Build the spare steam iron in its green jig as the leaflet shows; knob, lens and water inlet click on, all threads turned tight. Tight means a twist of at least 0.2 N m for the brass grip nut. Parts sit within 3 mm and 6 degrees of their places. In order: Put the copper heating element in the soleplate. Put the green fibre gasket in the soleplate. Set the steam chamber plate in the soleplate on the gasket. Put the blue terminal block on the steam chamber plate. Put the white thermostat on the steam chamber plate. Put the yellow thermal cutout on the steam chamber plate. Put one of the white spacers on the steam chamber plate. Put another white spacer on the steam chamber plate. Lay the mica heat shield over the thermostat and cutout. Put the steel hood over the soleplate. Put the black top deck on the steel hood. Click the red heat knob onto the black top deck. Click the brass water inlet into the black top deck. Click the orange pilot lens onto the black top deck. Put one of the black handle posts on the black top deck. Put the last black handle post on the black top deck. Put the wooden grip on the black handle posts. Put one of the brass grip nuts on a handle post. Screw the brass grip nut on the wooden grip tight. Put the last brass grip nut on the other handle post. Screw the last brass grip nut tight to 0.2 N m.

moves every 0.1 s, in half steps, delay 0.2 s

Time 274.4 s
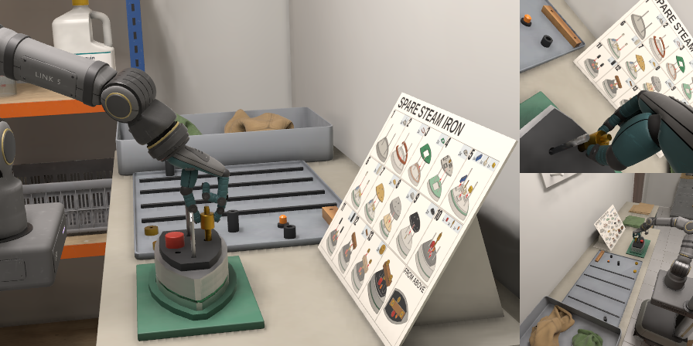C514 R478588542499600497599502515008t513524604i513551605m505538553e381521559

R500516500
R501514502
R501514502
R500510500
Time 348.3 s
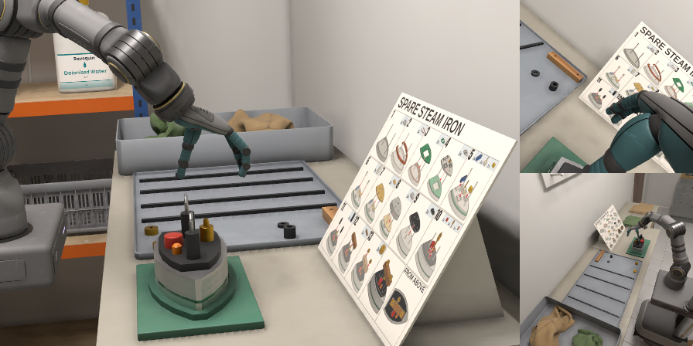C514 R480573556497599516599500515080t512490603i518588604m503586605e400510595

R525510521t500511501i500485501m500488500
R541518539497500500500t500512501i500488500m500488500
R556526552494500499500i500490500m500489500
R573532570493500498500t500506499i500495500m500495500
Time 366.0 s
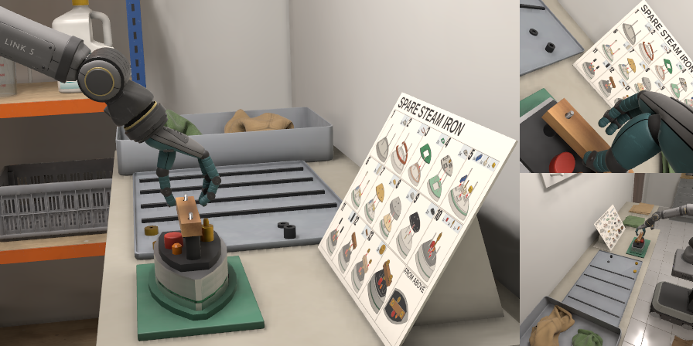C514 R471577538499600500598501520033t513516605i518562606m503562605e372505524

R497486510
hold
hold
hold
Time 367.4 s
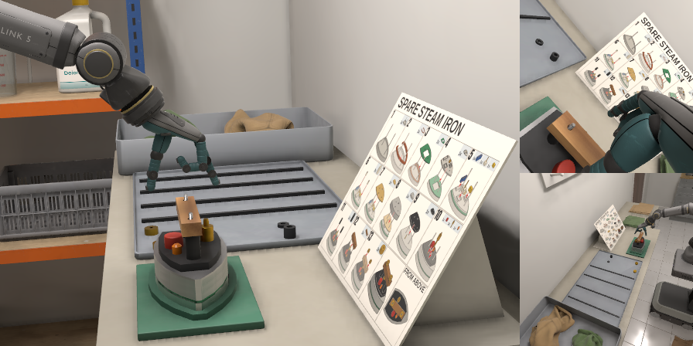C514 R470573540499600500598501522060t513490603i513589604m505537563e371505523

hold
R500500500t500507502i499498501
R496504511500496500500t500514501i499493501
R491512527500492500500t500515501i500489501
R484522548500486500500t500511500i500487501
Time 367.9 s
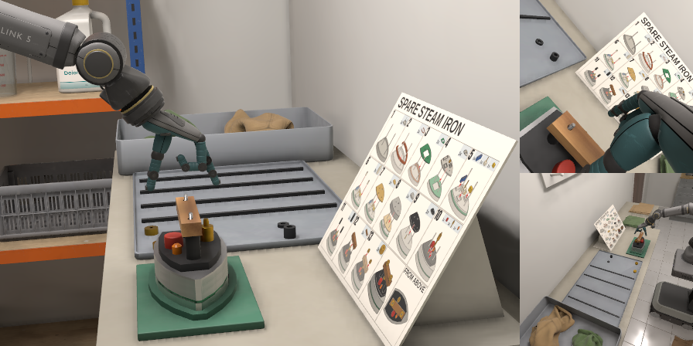C514 R470573540499600500598501522056t513493604i513587604m505537563e371505523

R478532569502480499500t500510500i500488500
R468542589502474499500t500505500i500489500
R462548607502468499500t500505500i500496500
R459554616500466500500t500503500i500496500
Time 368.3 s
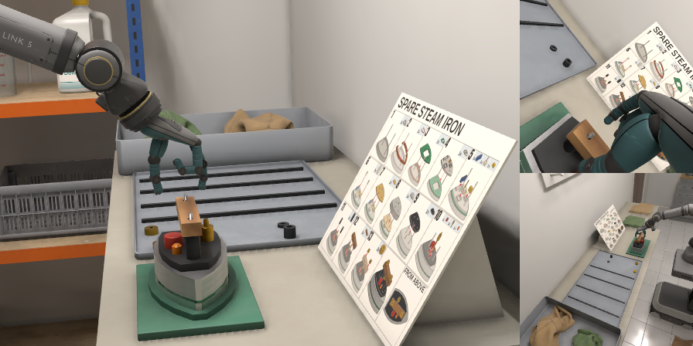C514 R467577548499600500596501529033t513508605i513571606m505537563e370505523

R457556620500464500500i500497500
R457560620500466500500t500499500i500498500
R458562617500466500500t501507499i501492499m500500499
R462566601500470500500t500501500i500498500
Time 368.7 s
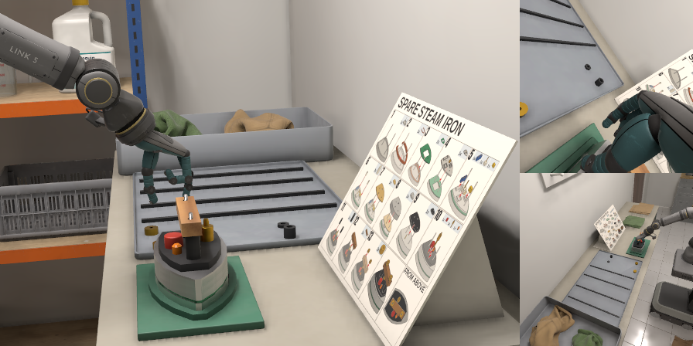C514 R460586568500600500587500549027t513512605i513566606m505537563e373506528

R470566582502474499500t500501500i500501500
R481560553502482499500
R489550531m500500501
R496532514
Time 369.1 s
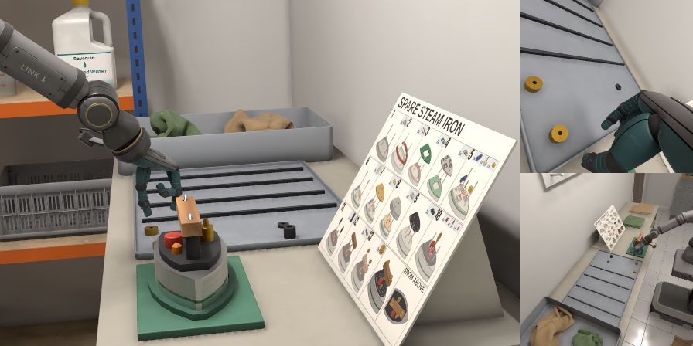C514 R455597583500600500579500561024t513514605i513564605m505537562e377508534

hold
R500506500
hold
hold
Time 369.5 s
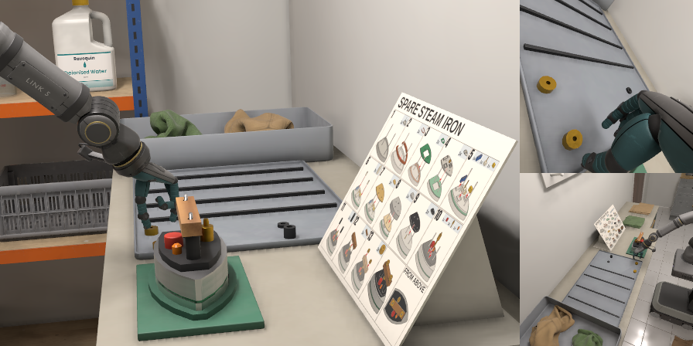C514 R454601585500600500578500562024t513514605i513565605m505537563e379509535

hold
R500506503
R498516507
R497532512
R495544517
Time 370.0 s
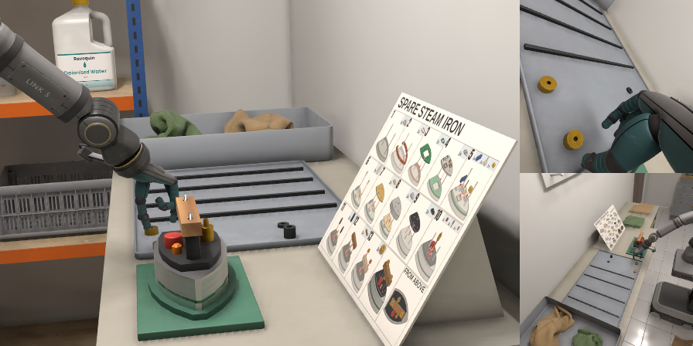C514 R454602585500600500578500562024t513514605i513565605m505537563e379509536

R497548515
R497546512
R498534507
R500524503
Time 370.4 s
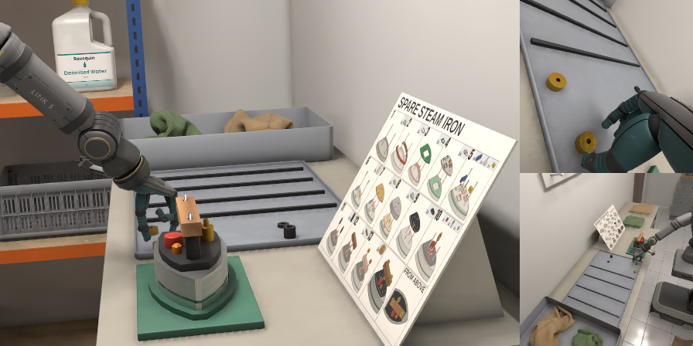C514 R453608587500600500578500562024t513514605i513565605m505537563e383510537

R500512500
hold
hold
hold
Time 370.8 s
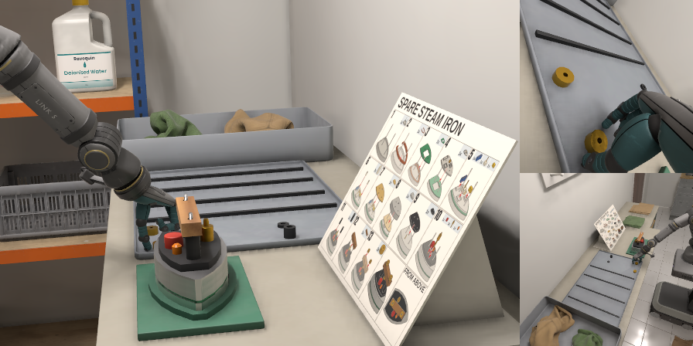C514 R453612588500600500578500562024t513514605i513565605m505537563e386512538

Rt500503500i500497500
Rt500505500i500495500
Rt500505500i500495500
Rt500505500i500495500
Rt500505500i500495500
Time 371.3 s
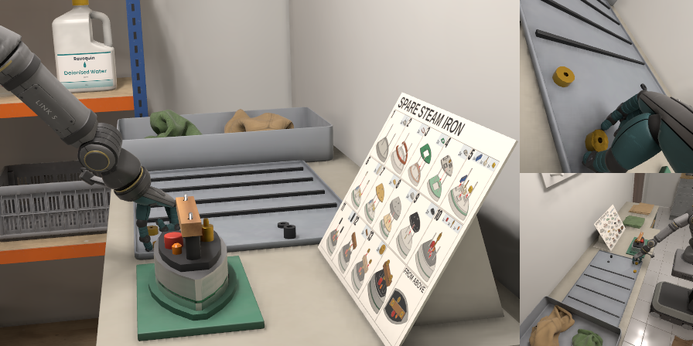C514 R453612588500600500578500562019t513517605i513561605m505537563e386512538

Rt500505500i500495500
Rt500505500i500495500
Rt499500500i500495500
Rt500505499i501495499m500500499
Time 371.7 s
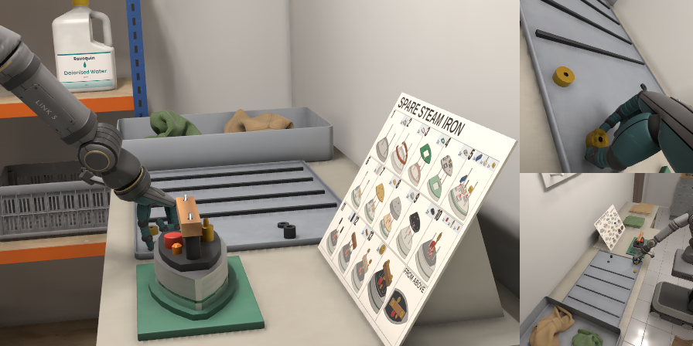C514 R453612588500600500578500562012t513522605i513556606m505537563e386512538

Rt501511497i502490497m500500497
Rt502517495i502486495
Rm500500497
Rt501516495i501485495m500500497
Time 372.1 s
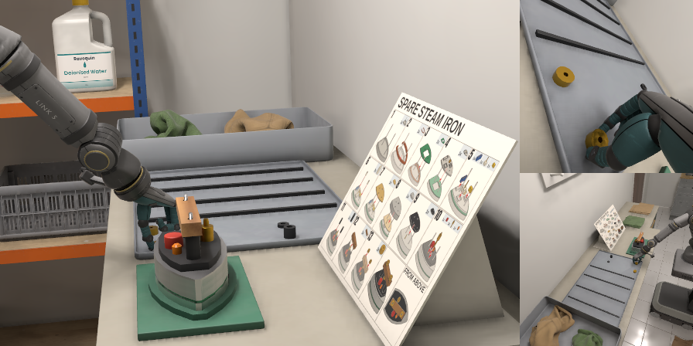C514 R453612588500600500578500562010t513523605i514554605m505537560e386512538

Ri502485495
Rm500500497
hold
hold
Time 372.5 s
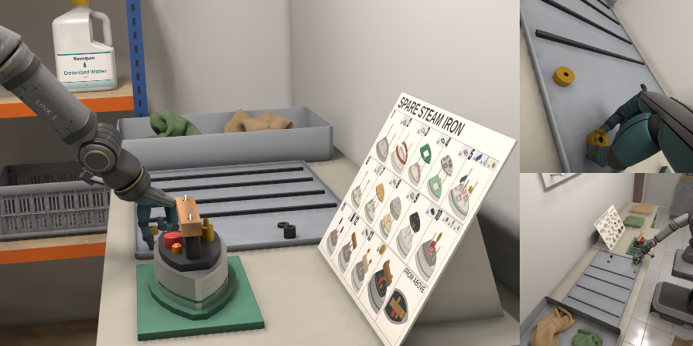C514 R453612588500600500578500562010t513523604i513554605m505537557e386512538

R502488499500498500500m500500498
R502476499e477494510
R500464500e467490510
R500460500500500500500m500501498
R500468500
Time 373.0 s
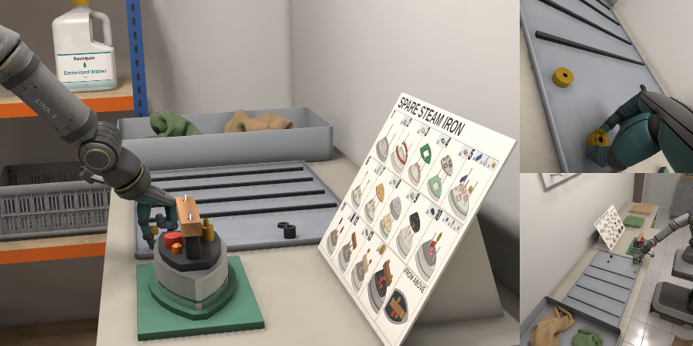C514 R453610588500600500578500563010t513523604i513554605m506537555e384511539

R500482497
hold
hold
hold
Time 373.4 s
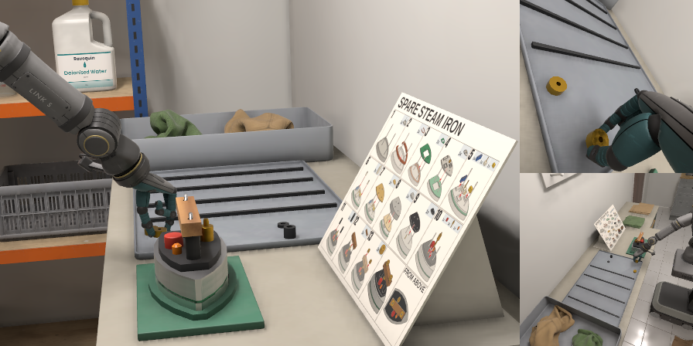C514 R453606588500600500578500563010t513523604i513554605m506538553e381510539

hold
R502494499
R502482499e500484500
R502464499e500466500
R500444500e497448500
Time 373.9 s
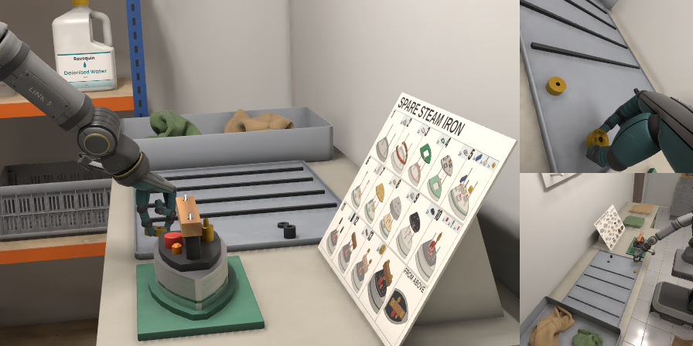C514 R453605588500600500578500563010t513523604i513554605m506538553e381510539

R500432500e494440499
R500430500e494438499
R502434499e497440500
R500442497e500442500
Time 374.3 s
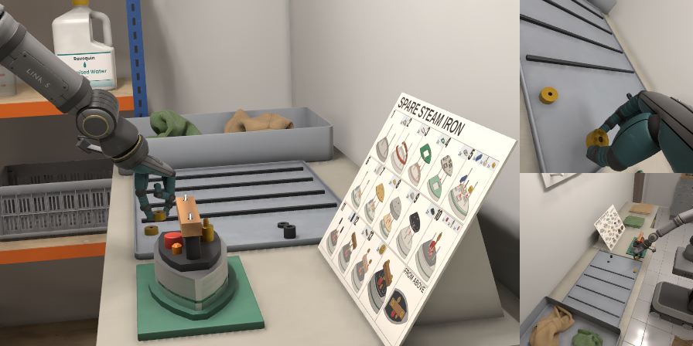C514 R453597588500600500578500563010t513523604i513554605m506538553e380504539

R500454497e507446502
R500472497e508462501
R502486499
hold
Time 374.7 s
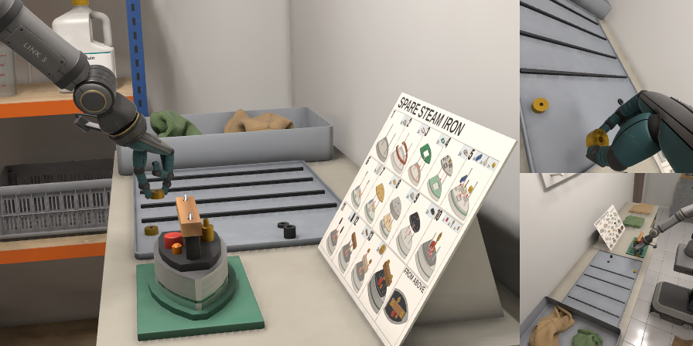C514 R453588588500600500578500563010t513523604i513554605m506538553e381493539

hold
hold
R504494489500496500500
R508490478500490500500
R516482462500480500500
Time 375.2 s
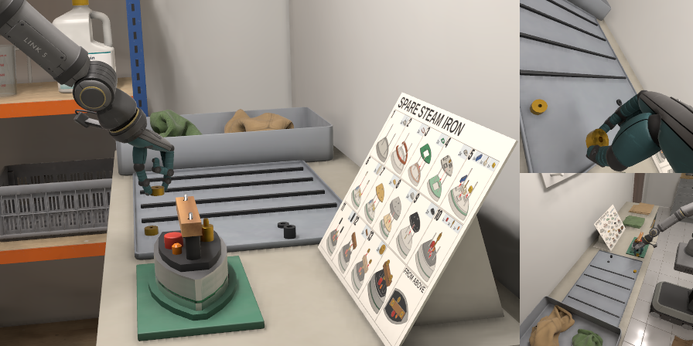C514 R453587588500600500578500563010t513523604i513554605m506538553e381492539

R520474448500472500500
R530464431500464500500
R536458416503458500500
R540458405503456500500
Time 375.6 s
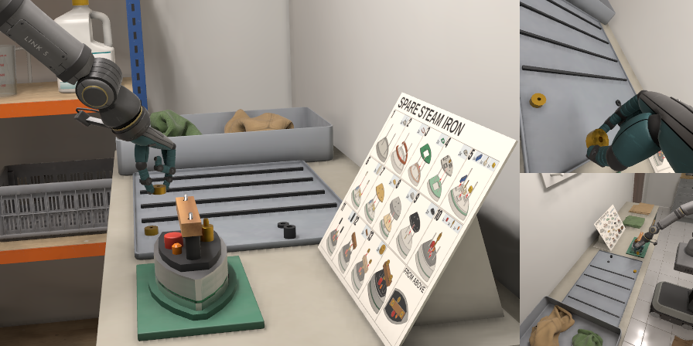C514 R455585582500600500571500571010t513523604i513554605m506538553e383491533

R541460404503454500500
R540464405500452500500
R538468409500452500500
R536474413500452500500
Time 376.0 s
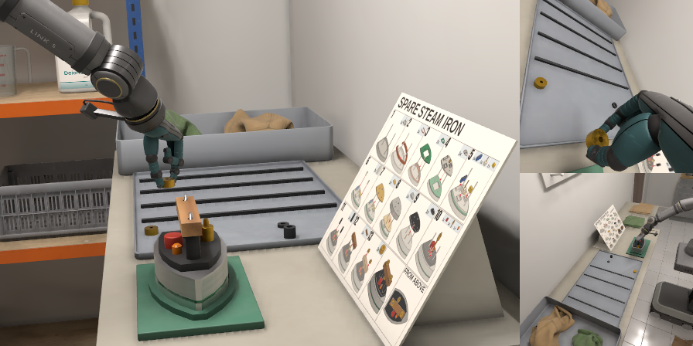C514 R461579570500600501555499584010t513523604i513554605m506538553e385491529

R533480418500454500500
R528486429500458500500
R524490443500464500500
R518494458500472500500
